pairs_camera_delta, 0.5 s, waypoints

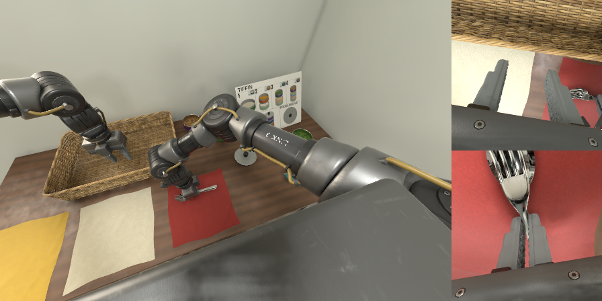R -134 185 710, 20 52 83, -34 -76 56, 6. L -404 28 603, 0 59 81, 97 -21 15, 42. Base. Camera 716, 0 -59 -81

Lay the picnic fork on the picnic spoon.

R: position x=+0 y=+2 z=+3 rotation rx=+0.0 ry=-0.1 rz=+0.0 grip=-2 | L: position x=+0 y=-1 z=+0 | base forward=+0 left=+0 turn_left=+0.0
